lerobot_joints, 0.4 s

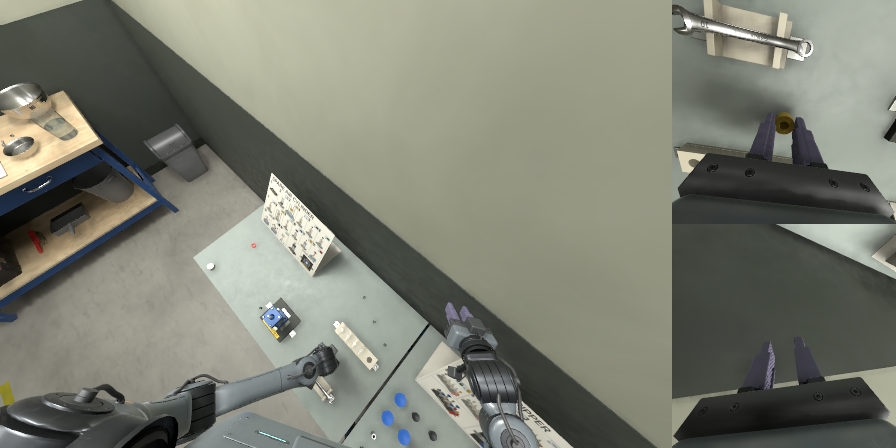R joints -38 12 11 136 -20 -51 26, 363 -300 394, 71 0 -71, 0 100 -1, 30. L joints -10 10 -59 71 7 -57 24, 134 29 36, 0 0 -100, 50 87 0, 26. Torso joints 781. Base. Head 15 64. Camera 220 16 1073, 42 11 -90, 26 -97 0
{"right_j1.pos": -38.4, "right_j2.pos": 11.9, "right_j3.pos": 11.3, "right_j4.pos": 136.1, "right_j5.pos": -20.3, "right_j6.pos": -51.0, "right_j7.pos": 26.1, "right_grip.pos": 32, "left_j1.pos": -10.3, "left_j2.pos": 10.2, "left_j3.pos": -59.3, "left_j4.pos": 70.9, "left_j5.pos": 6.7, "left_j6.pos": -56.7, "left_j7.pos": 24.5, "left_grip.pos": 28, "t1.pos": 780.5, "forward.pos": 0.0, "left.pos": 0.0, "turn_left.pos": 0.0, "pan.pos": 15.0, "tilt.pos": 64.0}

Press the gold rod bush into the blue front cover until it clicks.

{"right_j1.pos": -38.4, "right_j2.pos": 11.9, "right_j3.pos": 11.3, "right_j4.pos": 136.1, "right_j5.pos": -20.2, "right_j6.pos": -51.0, "right_j7.pos": 26.1, "right_grip.pos": 32, "left_j1.pos": -17.3, "left_j2.pos": 17.8, "left_j3.pos": -54.1, "left_j4.pos": 92.8, "left_j5.pos": 10.4, "left_j6.pos": -67.8, "left_j7.pos": 27.5, "left_grip.pos": 18, "t1.pos": 780.6, "forward.pos": 0.1, "left.pos": 0.0, "turn_left.pos": 0.0, "pan.pos": 15.1, "tilt.pos": 64.0}
